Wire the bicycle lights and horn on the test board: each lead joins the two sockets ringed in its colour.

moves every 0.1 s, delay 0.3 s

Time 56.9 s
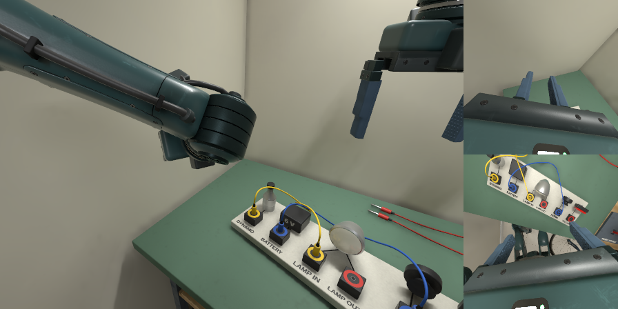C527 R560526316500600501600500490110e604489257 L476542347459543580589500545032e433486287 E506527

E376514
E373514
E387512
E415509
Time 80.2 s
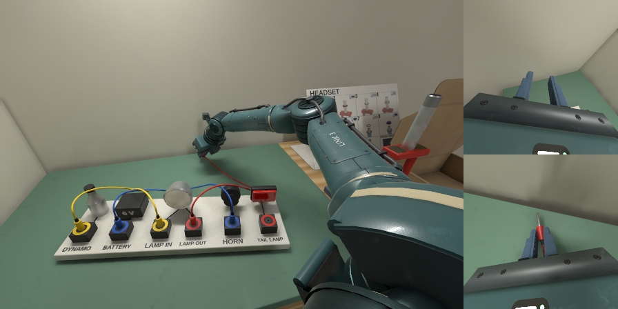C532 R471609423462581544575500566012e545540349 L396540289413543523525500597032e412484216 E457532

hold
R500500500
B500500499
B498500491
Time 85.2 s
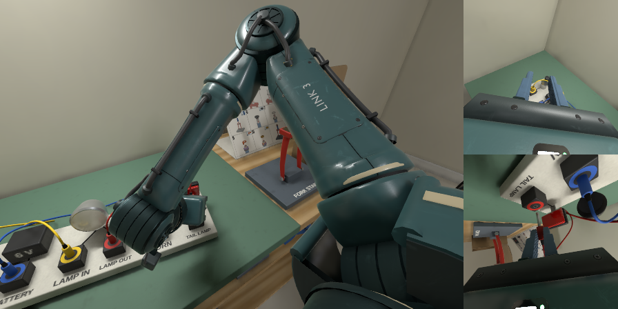C532 R477587339509560580401499512012e515506335 L396540289413543523525500597032e412484216 E457532

hold
R500504501500500499500
R501508503
R501509502e496502500
R501508500
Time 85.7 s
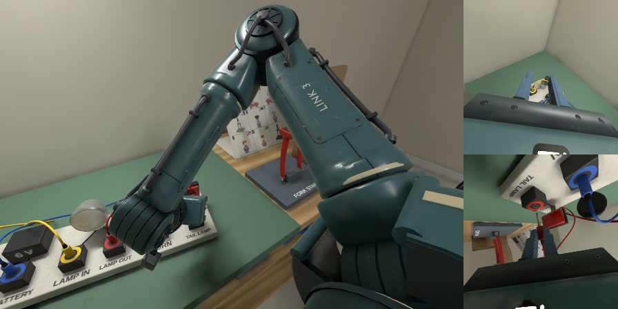C532 R477587339509560580401499512012e515506335 L396540289413543523525500597032e412484216 E457532

R500506500
R500506500
R500506500
R500506500
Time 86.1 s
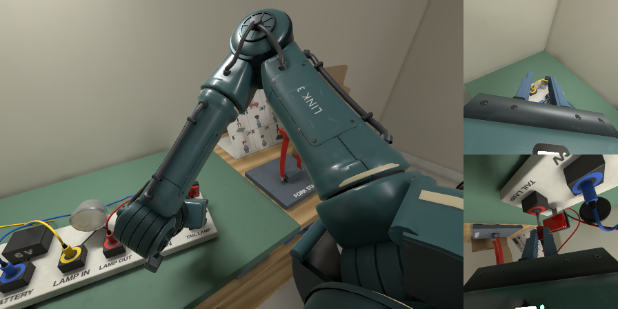C532 R477590340509559580401500512012e513507335 L396540289413543523525500597032e412484216 E457532

hold
R500501500
hold
hold
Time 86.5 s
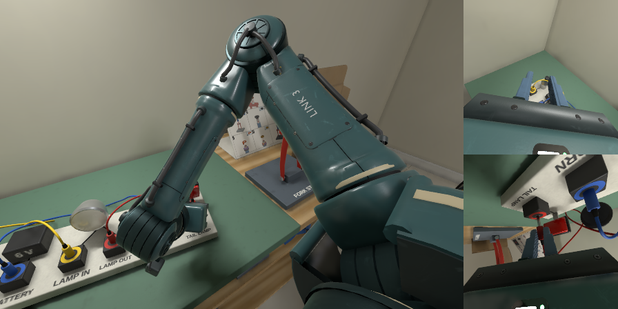C532 R477593340509560580401500512012e511509335 L396540289413543523525500597032e412484216 E457532

hold
R500505501
R500510501
R500514500
R500517500
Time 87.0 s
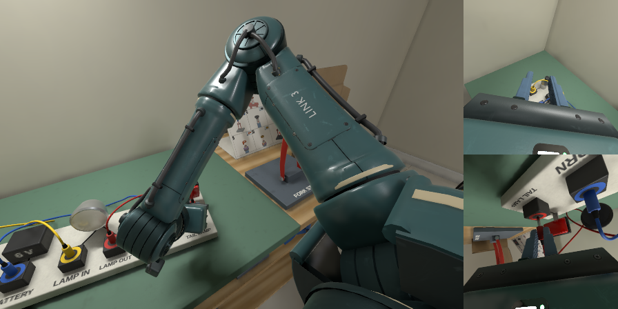C532 R477593340510559580401500512012e511509335 L396540289413543523525500597032e412484216 E457532

R500518501
R500520501
R500517501
hold
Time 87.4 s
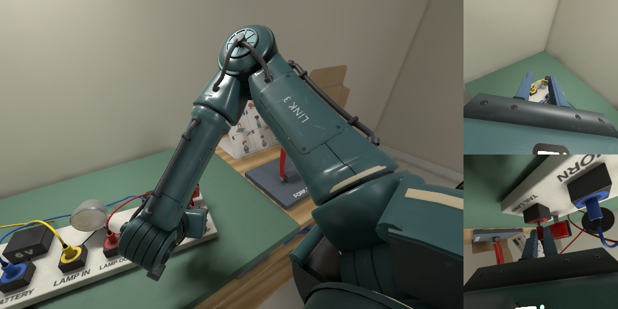C532 R477596340510557581401500512012e508512336 L396540289413543523525500597032e412484217 E457532

hold
hold
R500507501
R501501501
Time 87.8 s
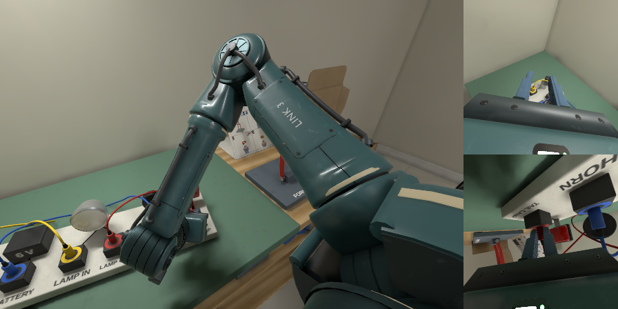C532 R477599340510556582401500512012e506514336 L396540289413543523525500597032e412484217 E457532

R500500501
R500499501
hold
hold
